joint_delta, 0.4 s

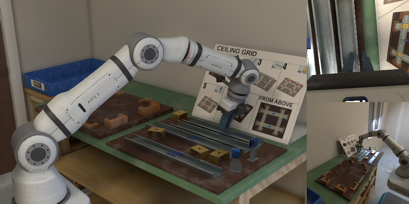R joints 14 50 63 21 75 -117, 717 -89 884, -4 37 -93, 100 10 0, 21. Torso joints 407. Camera -336 -1066 1471, 57 75 -33, 79 -61 -3

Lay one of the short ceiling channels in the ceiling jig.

R500505502500494494479
